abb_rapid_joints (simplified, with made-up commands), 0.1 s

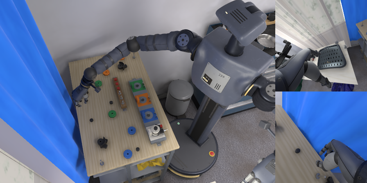R joints 39 59 -41 70 63 -47 6, 609 -502 89, 0 0 -100, 100 -5 0, 11, tips 15 28 124, 15 65 125, 6 44 75, -10 40 66, -21 39 60. L joints 79 96 -47 134 90 -83 39, 380 360 399, 0 0 -100, -100 0 0, 96, tips 15 12 123, 21 -106 124, 4 -106 125, -13 -107 122, -28 -104 102. Torso joints 846. Base. Camera 809 235 1199, -38 -43 -82, -75 66 0
T_ROB_R: MoveAbsJ [38.9,58.7,-40.8,69.8,63.1,-47.4,5.9], v10, fine, tool0;
T_ROB_R: g_MoveTo 11.2;
T_ROB_R: Set_thumb [14.8,28.2,124.2];
T_ROB_R: Set_index [15.2,65.0,125.0];
T_ROB_R: Set_middle [6.1,43.8,74.6];
T_ROB_R: Set_ring [-9.8,40.1,66.4];
T_ROB_R: Set_little [-21.3,39.0,59.7];
T_ROB_L: MoveAbsJ [78.8,96.1,-47.2,133.6,89.7,-83.2,39.4], v10, fine, tool0;
T_ROB_L: g_MoveTo 96.0;
T_ROB_L: Set_thumb [15.1,12.0,123.1];
T_ROB_L: Set_index [21.1,-105.7,124.2];
T_ROB_L: Set_middle [4.0,-106.2,125.3];
T_ROB_L: Set_ring [-12.5,-106.9,121.5];
T_ROB_L: Set_little [-28.1,-104.4,102.2];
Set_torso [846.2];
Set_base [0.0,0.0,0.0];

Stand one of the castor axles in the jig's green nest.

T_ROB_R: MoveAbsJ [36.9,62.2,-38.9,68.7,72.9,-46.7,-6.5], v150, fine, tool0;
T_ROB_R: Set_thumb [15.4,28.6,124.4];
T_ROB_R: Set_index [15.0,65.5,125.1];
T_ROB_R: Set_middle [6.0,43.7,74.6];
T_ROB_R: Set_ring [-9.9,40.2,66.6];
T_ROB_R: Set_little [-21.0,39.7,59.3];
T_ROB_L: MoveAbsJ [78.9,96.1,-47.2,133.7,89.7,-83.3,39.5], v10, fine, tool0;
